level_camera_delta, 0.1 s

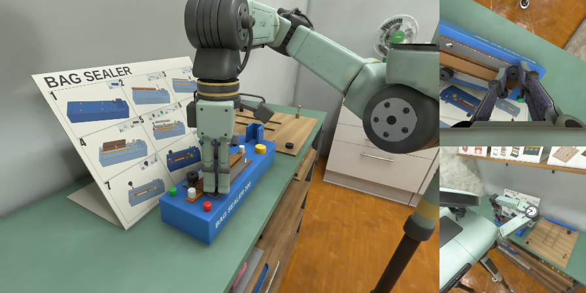R -3 231 336, 0 100 -1, -13 -1 -99, 22. Base. Camera 323, 0 45 89, 100 0 0

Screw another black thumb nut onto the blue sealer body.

R500502500500561500478 B500500500
